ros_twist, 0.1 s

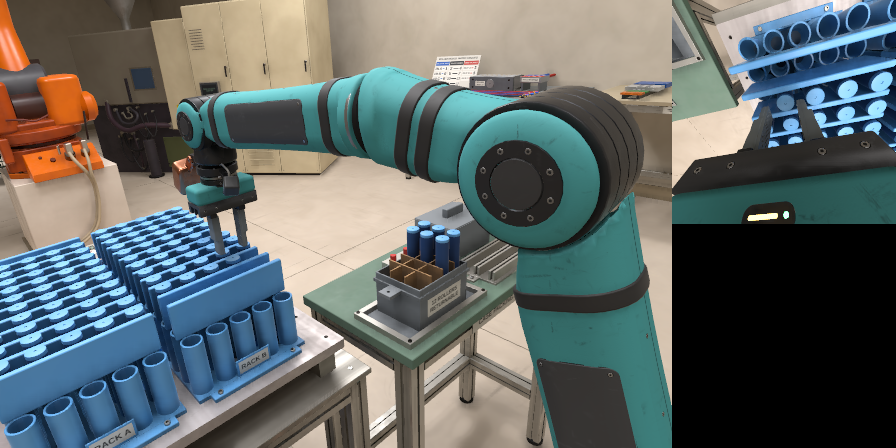R 745 -228 197, 0 0 -100, 40 92 1, 36. Camera 211 358 536, 43 -82 -38, -90 -44 -8

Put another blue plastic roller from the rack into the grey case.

twist: {linear: {x: 0.001, y: 0.000, z: -0.026}, angular: {x: 0.00, y: 0.00, z: 0.00}}
gripper: {position: 0.036}
